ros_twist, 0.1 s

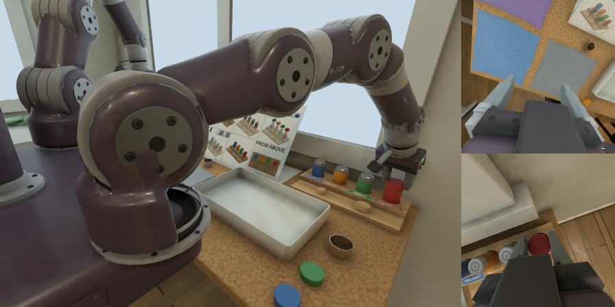R 707 -345 95, 49 -8 -87, -18 -98 0, 45. L 361 432 246, 8 2 -100, 18 -98 0, 94. Base. Camera -31 -401 393, 67 65 -37, 70 -71 2

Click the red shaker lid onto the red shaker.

right_twist: {linear: {x: 0.001, y: 0.001, z: -0.016}, angular: {x: 0.00, y: 0.00, z: 0.00}}
right_gripper: {position: 0.035}
left_twist: {linear: {x: 0.000, y: 0.000, z: 0.000}, angular: {x: 0.00, y: 0.00, z: 0.00}}
left_gripper: {position: 0.094}
cmd_vel: {linear: {x: 0.000, y: 0.000}, angular: {z: 0.00}}
